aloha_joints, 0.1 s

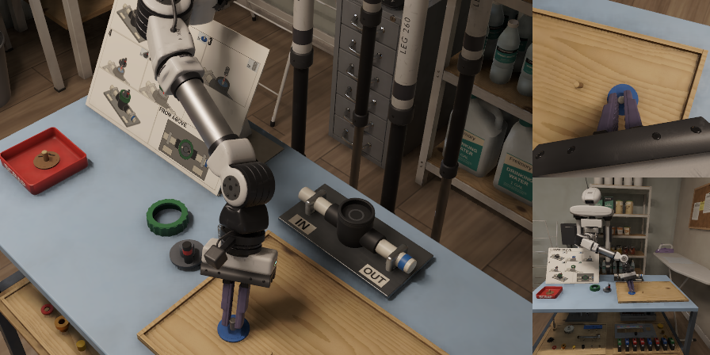R joints 10 94 -109 89 -110 53 57, 804 347 38, 41 24 -88, 52 -85 1, 10. Torso joints 672. Base. Camera 1258 893 1018, -51 -52 -69, -71 70 -1
[0.182, 1.641, -1.899, 1.545, -1.926, 0.933, 0.991, 0.09, 0.672, 0.000, 0.000, 0.000]

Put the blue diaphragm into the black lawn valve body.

[0.187, 1.672, -1.893, 1.563, -1.896, 0.936, 0.984, 0.00, 0.672, 0.000, 0.000, 0.000]
